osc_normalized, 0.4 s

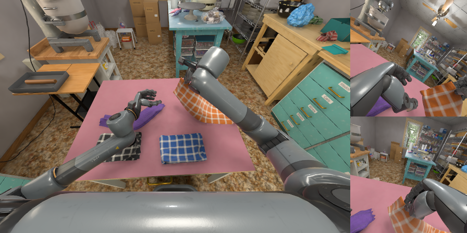R 588 -55 338, 15 35 -93, 97 -22 7, 0, tips 16 45 121, 24 56 124, 6 55 123, -13 51 121. L 538 95 277, 47 -82 -33, -87 -50 0, 46, tips 16 -16 124, 26 -77 125, 6 -78 125, -15 -78 121. Base. Head 0 54. Camera 123 0 695, 58 0 -81, 0 -100 0

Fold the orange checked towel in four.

[-0.022, -0.075, 0.093, 0.053, -0.010, -0.036, 1.00, 0.000, 0.000, 0.000, 0.000, 0.000, 0.000, 0.000, 0.000, 0.000, 0.000, 0.000, 0.000, -0.003, -0.088, 0.003, -0.036, -0.001, 0.003, 0.05, 0.000, 0.000, 0.000, 0.000, 0.000, 0.000, 0.000, 0.000, 0.000, 0.000, 0.000, 0.000, 0.000, 0.000, 0.000, 0.000, 0.000]
